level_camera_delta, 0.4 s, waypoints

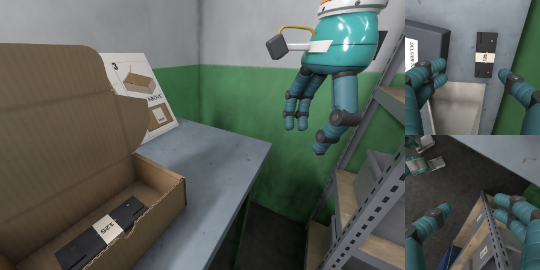R 165 110 222, 0 100 0, 8 0 100, 56, tips 0 -37 146, 12 36 146, -12 36 146. L -506 123 219, 0 100 0, -85 0 53, 68, tips 0 43 146, 12 -42 147, -12 -42 147. Base. Camera 268, 0 47 88, 100 0 0

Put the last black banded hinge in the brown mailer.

R500500500500501501501t500500500i500500500m500500500 L473523521501503500501t500501500i500500500m500500500 B500500500
